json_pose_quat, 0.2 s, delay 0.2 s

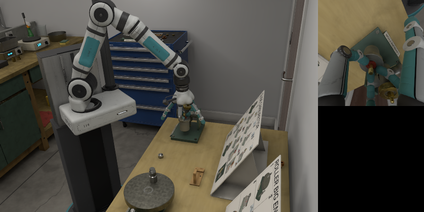R 337 380 110, 3 2 -100, -57 82 0, 24, tips 0 -21 132, 100 -33 139, 12 15 132, -12 15 133, -101 -33 139. Base. Camera 1330 -375 831, -75 47 -46, 55 83 -7
{"arm": {"position": [0.337, 0.380, 0.110], "rotation": [0.017, -0.299, 0.954, 0.007], "gripper": 0.024, "thumb": [0.000, -0.021, 0.132], "index": [0.100, -0.033, 0.139], "middle": [0.012, 0.015, 0.132], "ring": [-0.012, 0.015, 0.133], "little": [-0.101, -0.033, 0.139]}, "base": [0.000, 0.000, 0.000]}

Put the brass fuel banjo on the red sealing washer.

{"arm": {"position": [0.336, 0.380, 0.122], "gripper": 0.028, "thumb": [0.000, -0.022, 0.132], "index": [0.112, -0.036, 0.130], "middle": [0.013, 0.018, 0.132], "ring": [-0.013, 0.018, 0.133], "little": [-0.112, -0.036, 0.130]}}
